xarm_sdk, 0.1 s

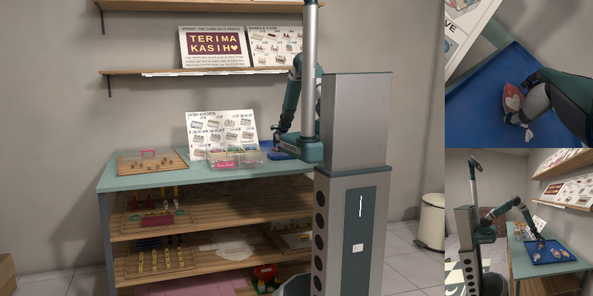R 667 -34 30, 1 3 -100, 99 -12 1, 43, tips 15 7 125, 15 87 126, 6 43 74. Base. Camera -1102 785 466, 94 -25 -22, -26 -96 -3
arm.set_servo_cartesian([666.6, -33.9, 30.4, 179.4, -1.6, 83.1])
arm.set_gripper_position(382)
arm.move_thumb(14.9, 7.3, 124.5)
arm.move_index(14.8, 87.3, 125.7)
arm.move_middle(6.3, 43.4, 74.0)
base.move(0.0, 0.0, 0.0)

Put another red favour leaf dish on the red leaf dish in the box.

arm.set_gripper_position(338)
arm.move_thumb(14.9, 11.3, 124.5)
arm.move_index(14.8, 84.3, 125.7)
arm.move_middle(6.3, 43.5, 73.3)
base.move(0.2, 0.0, 0.0)
